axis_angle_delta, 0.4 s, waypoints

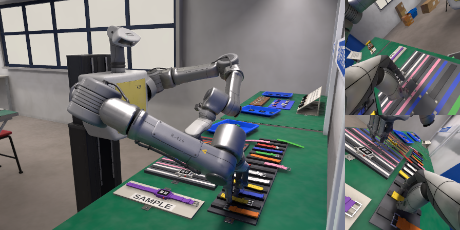R 655 -239 13, 0 0 -100, 1 100 0, 18, tips 16 33 135, 26 67 136, 7 67 136, -11 43 72. L 458 -91 46, 0 0 -100, 34 94 0, 11, tips 15 -31 134, 16 -69 135, 7 -47 80, -11 -43 71. Base. Camera 850 -956 444, -47 85 -24, 88 48 -1

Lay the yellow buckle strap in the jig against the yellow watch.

right position: -0.1 0.2 0.7; rotation: -0.92 0.37 0.08 0.1; gripper: 0.1; thumb: 0.1 1.2 -0.4; index: -0.1 -0.6 -0.2; middle: -0.1 -0.5 -0.2; ring: 0.0 0.0 -0.5
left position: -0.8 12.8 0.0; rotation: 0.00 0.01 -1.00 37.2; gripper: 0.6; thumb: 0.0 -0.3 0.0; index: 0.0 0.4 0.0; middle: -0.1 0.0 0.0; ring: 0.0 0.0 0.1
base: 0.0 0.0 0.0
